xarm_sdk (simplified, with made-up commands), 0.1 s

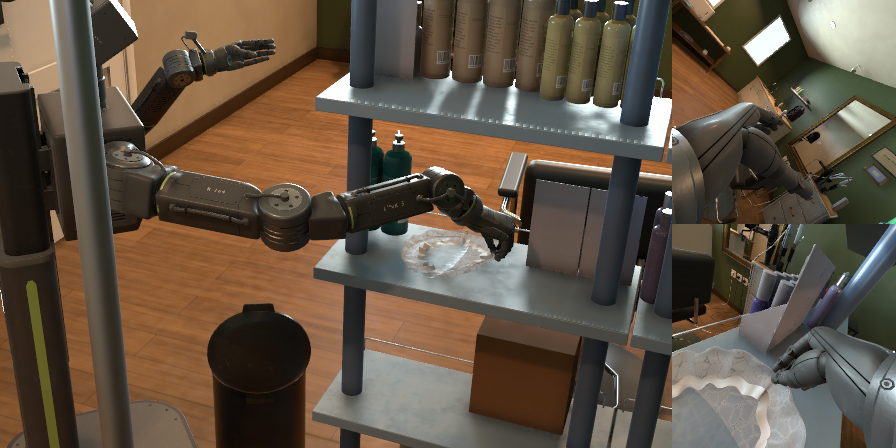R 736 -442 905, 27 20 -94, 85 -51 13, 0, tips 13 32 106, 18 43 105, 3 40 106, -10 38 102, -23 40 92. L 496 254 1142, 71 -69 15, -69 -72 -4, 81, tips 13 10 103, 18 -89 104, 3 -89 105, -11 -90 102, -24 -88 86. Camera -182 -1747 1716, 36 82 -44, 92 -39 2
right.set_servo_cartesian([736.5, -442.5, 904.5, 171.9, -18.0, 61.3])
right.set_gripper_position(0)
right.move_thumb(12.7, 32.3, 105.8)
right.move_index(18.3, 42.8, 105.4)
right.move_middle(3.0, 39.6, 106.2)
right.move_ring(-10.2, 38.3, 102.4)
right.move_little(-23.3, 39.5, 91.7)
left.set_servo_cartesian([496.1, 254.2, 1142.4, -14.7, -80.8, 150.5])
left.set_gripper_position(850)
left.move_thumb(12.7, 10.3, 103.3)
left.move_index(17.8, -89.0, 104.3)
left.move_middle(3.3, -89.5, 105.3)
left.move_ring(-10.6, -90.1, 102.1)
left.move_little(-23.7, -87.9, 85.8)

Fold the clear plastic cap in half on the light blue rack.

right.set_servo_cartesian([736.5, -437.6, 932.1, 164.4, -14.9, 69.5])
right.set_gripper_position(2)
right.move_thumb(14.8, 53.4, 96.3)
right.move_index(16.3, 31.2, 101.0)
right.move_middle(4.0, 32.9, 102.5)
right.move_ring(-10.2, 38.5, 102.4)
right.move_little(-23.2, 40.3, 91.7)
left.set_servo_cartesian([496.2, 254.0, 1142.4, -15.0, -80.8, 150.7])
